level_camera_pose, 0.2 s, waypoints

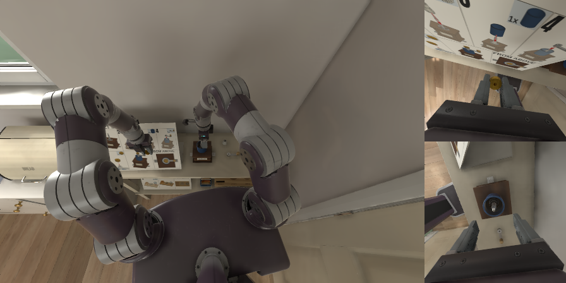R -39 723 454, 1 100 1, 0 -1 100, 76. L -325 701 368, 0 100 -1, 100 0 9, 25. Camera 1705, 0 85 52, 100 0 0
R490681364501600501500499600076 L419675342500600499600500509025

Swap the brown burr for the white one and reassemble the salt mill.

R485693364500600500500500600076 L419675342500600499600500509000
